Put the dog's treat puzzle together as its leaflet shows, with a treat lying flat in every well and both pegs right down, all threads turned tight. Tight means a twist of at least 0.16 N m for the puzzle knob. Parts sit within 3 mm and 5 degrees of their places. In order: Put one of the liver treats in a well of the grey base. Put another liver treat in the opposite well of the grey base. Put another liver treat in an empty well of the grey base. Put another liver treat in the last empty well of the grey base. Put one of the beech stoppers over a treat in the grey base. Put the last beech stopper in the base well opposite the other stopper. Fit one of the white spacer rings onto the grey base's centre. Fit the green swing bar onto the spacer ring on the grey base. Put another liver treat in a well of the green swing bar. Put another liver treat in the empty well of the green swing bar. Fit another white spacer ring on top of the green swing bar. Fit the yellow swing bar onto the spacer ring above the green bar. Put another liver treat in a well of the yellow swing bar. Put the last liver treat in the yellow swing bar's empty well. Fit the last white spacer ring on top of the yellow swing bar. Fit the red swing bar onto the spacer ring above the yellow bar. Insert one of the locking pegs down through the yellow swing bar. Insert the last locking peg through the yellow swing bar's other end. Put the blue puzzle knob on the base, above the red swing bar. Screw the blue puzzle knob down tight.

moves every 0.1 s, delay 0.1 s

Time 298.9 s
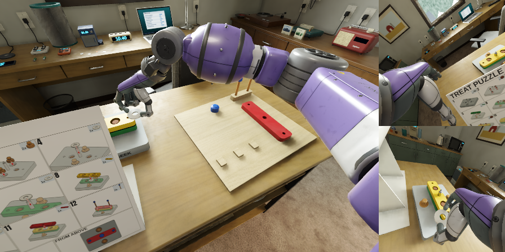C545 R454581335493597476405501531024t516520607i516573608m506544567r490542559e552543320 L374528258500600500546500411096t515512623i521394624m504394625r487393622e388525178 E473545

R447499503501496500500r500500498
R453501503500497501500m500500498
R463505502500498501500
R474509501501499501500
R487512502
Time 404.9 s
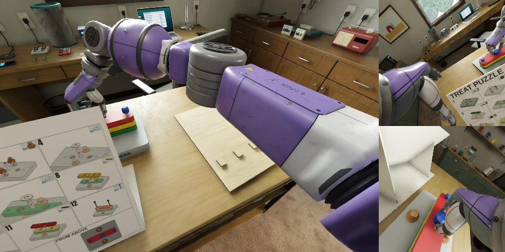C545 R430585336500600500409500458017t515524624i515569626m506543573r490540565e513539313 L374528259500600500546500411096t515512623i521394624m504394625r487393622e388526178 E473545

Rt502525492i504474491
Rm500500497r500500497
Rt503526492i504473491m500500497r500500497
Rm500500497
Rt502518495i502480494m500500497r500500497
Rt501515496i500484495m500500497r500501497
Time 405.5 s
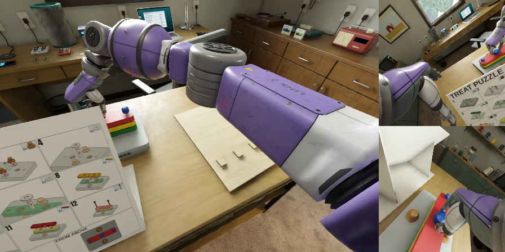C545 R430585337500600500409500458016t516525624i517568626m506543568r490540561e513539312 L374528258500600500546500411096t515512623i521394624m504394625r487393622e388526178 E473545

R501500500500509500500t501514497i500485496m500500497
R501500501500525500500t502513497i501487497m500500497r500501497
R501500501500536500500r500501498
R501500501500540500500t502516496i502483495m500501498
R500500500500540500500t501518495i502480494r500502499
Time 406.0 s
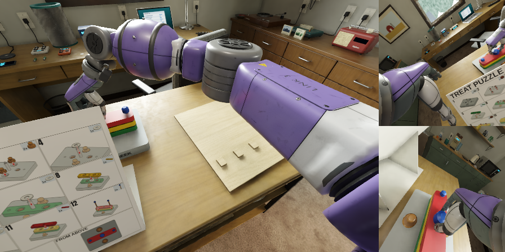C545 R430585337501600500400501496016t516525624i515569626m506543564r490542557e525536317 L374528259500600500546500411096t515512623i521394624m504394625r487393622e388526178 E473545

R500500500500540500500t501521494i503477493m500501499
R501500500500540501500t502524493i504475492
R501500500501539500500t502526491i505473490
R501500500501540500500t502527490i504471489e485487494
R500500500500540500500t502527491
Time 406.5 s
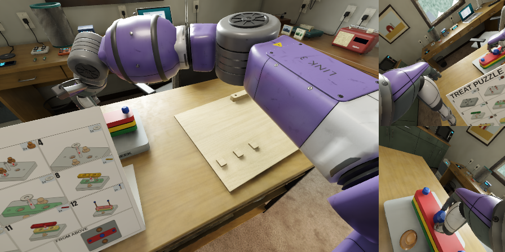C545 R430585336500600500423501564016t515526624i518569626m506545563r490543556e523528316 L374528258500600500546500411096t515512623i521394624m504394625r487393622e388526178 E473545

R500499500500532500500t502523493i501474491
R501499501501515499500t502520494i502478493
Rt502518495i503480494
Rt501521494i504478493
R501500500500500500500t500523493i504475492
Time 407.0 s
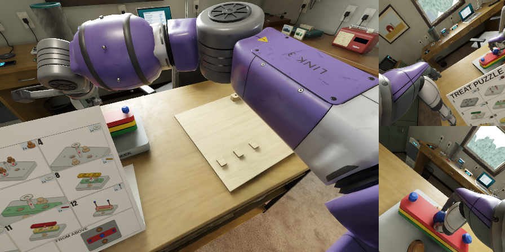C545 R430585337500600500451500587016t518525624i515569625m506545563r490543556e518527314 L374528258500600500546500411096t515512623i521394624m504394625r487393622e388525178 E473545

Rt499526491i504473490
Rt500527491i505471490
Rt500514496i503485496
Rt500499500i499500500
Ri496501500
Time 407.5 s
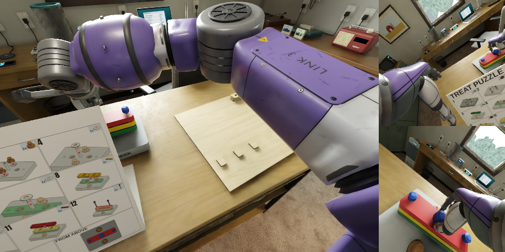C545 R430585337500600500451500587017t517525624i517570626m506545563r490543556e518527314 L374528258500600500546500411096t515512623i521394624m504394625r487393622e388525178 E473545

Rt501499500i499501500
Rt501499500i499501500
Rt500498500i499502500
Rt499494500i499505499m500499504r500498504
Rt498495500i499505499m500498507r500497506
Rt498497500i500503500m500498507r500497507
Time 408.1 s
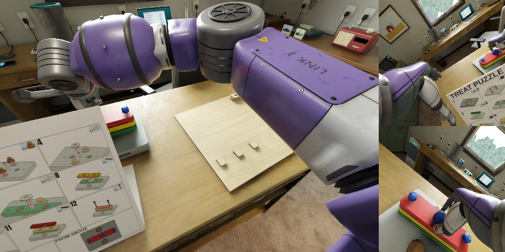C545 R430585337500600500451500587024t517520624i515574625m506544565r490542558e518527314 L374528258500600500546500411096t515512623i521394624m504394625r487393622e388525178 E473545

Rm500500506r500499506
Ri500499500m500501504
Ri500499500m500501503
Rr500500501
Rm500500501
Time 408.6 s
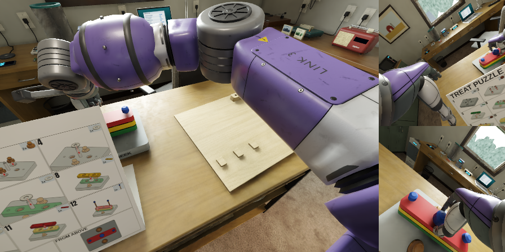C545 R430585337500600500451500587027t516518624i515576626m506543574r490540565e518527314 L374528258500600500546500411096t515512623i521394624m504394625r487393622e388526178 E473545

Rr500500501
R500500500500489500500e507499503
R500500500499469500500
R501500501499457500500
R501500501500455500500e519510507
R500499500500457501500
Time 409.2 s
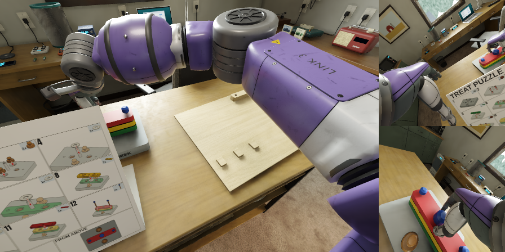C545 R430585336501600500413501549027t516518624i515576626m506543574r490540566e526529317 L374528258500600500546500411096t515512623i521394624m504394625r487393622e387525178 E473545

R499499500499457501500
R499500501499459501500
R500500501500458500500
R500500501500456500500
R500500499500466501500
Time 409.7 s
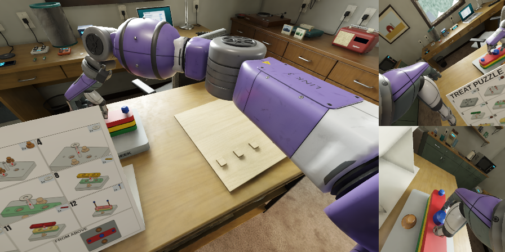C545 R430585337501600500404501471026t516518624i515576626m506543574r490540566e518539314 L374528258500600500546500411096t515512623i521394624m504394625r487393622e387525178 E473545

R500501498500485500500
hold
hold
R500500501500500500500
hold
